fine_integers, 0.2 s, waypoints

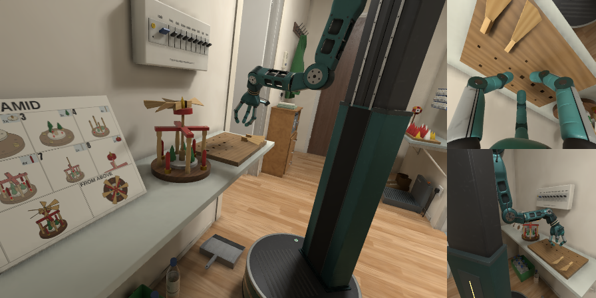R 285 -330 897, 19 -10 -98, 46 89 0, 35, tips 0 -26 153, 22 13 152, -23 13 153. Base. Camera 605 722 1112, -20 -92 -32, -98 18 9
28538,-33038,89733,6934,28438,-803,3529,0,-2565,15258,2246,1297,15236,-2274,1313,15281,0,0,0

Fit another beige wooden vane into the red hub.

26079,-35462,85898,8901,27759,-1113,3537,0,-2633,15252,2271,1345,15236,-2253,1327,15286,0,1,0
